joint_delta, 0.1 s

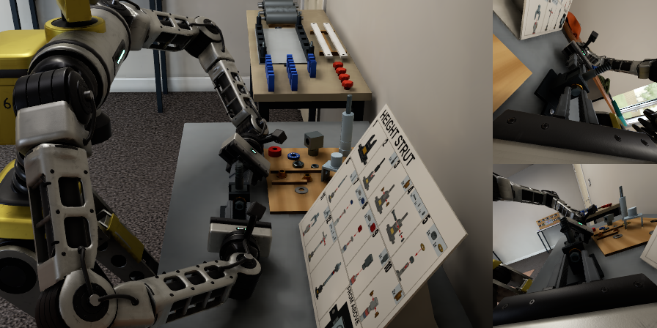R joints 11 48 -47 102 -36 50 -102, 322 -54 58, 2 100 0, 99 -2 -13, 26. L joints 67 50 -113 101 1 42 -86, 322 36 55, -18 -97 -16, -70 1 71, 16. Torso joints 335. Base. Camera 308 -1038 669, 3 89 -46, 100 -3 0

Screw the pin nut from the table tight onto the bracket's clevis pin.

R473483542503459515284500 L530468447465568559639484
